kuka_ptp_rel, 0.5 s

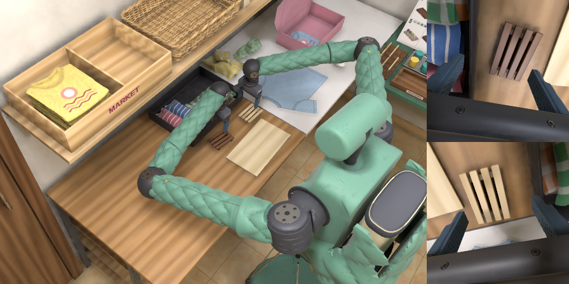R joints 81 62 -94 113 81 -81 -40, 695 -341 895, 0 0 -100, 100 3 0, 90. L joints 71 16 -81 99 72 -95 -10, 701 -130 900, 1 0 -100, -100 1 -1, 90. Torso joints 694. Base. Camera -136 878 2474, 39 -46 -80, -73 -68 4

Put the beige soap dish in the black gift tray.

R: PTP_REL {A1 -1.93, A2 0.71, A3 -0.96, A4 1.21, A5 -2.13, A6 2.06, A7 1.26}
R: GRIP(97.7)
L: PTP_REL {A1 -2.10, A2 1.28, A3 -1.73, A4 2.97, A5 -2.44, A6 1.51, A7 0.14}
L: GRIP(98.5)
SET_torso({t1 1.8})
